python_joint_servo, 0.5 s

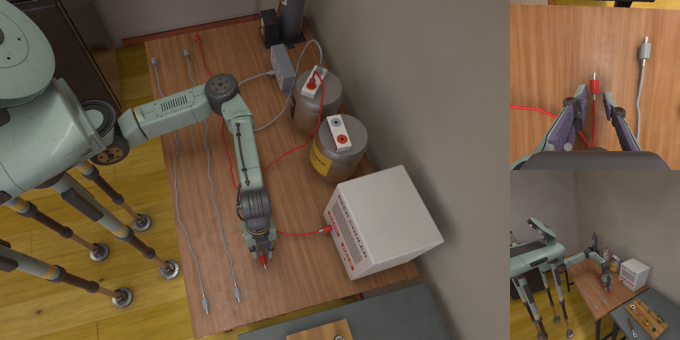R joints 9 96 83 106 -96 -82 -7, 428 -484 55, -8 -22 -97, -94 33 0, 28. Torso joints 555. Base. Camera 279 -676 1100, 24 36 -90, 82 -57 -1
arm.servo_j([0.165, 1.678, 1.444, 1.848, -1.682, -1.430, -0.119])
arm.gripper.move(0.028)
torso.move(0.555)
base.move(0.000, 0.000, 0.000)

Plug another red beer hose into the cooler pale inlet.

arm.servo_j([0.159, 1.641, 1.495, 1.864, -1.631, -1.390, -0.124])
